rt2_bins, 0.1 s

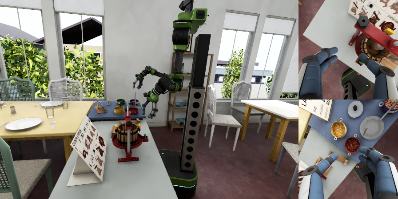R 507 -117 1067, 35 2 -94, -48 -85 -20, 51, tips 0 -35 145, 12 34 147, -12 34 147. L 257 595 1038, 22 32 -92, 76 -65 -5, 52, tips 0 35 145, 12 -33 146, -12 -34 147. Base. Camera 120 1483 1386, 14 -95 -27, -99 -16 5

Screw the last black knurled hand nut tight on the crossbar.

0 128 128 128 128 128 128 151 128 128 128 128 128 128 128 128 128 128 128 128 128 128 128 150 128 128 128 128 128 128 128 128 128 128 128 128
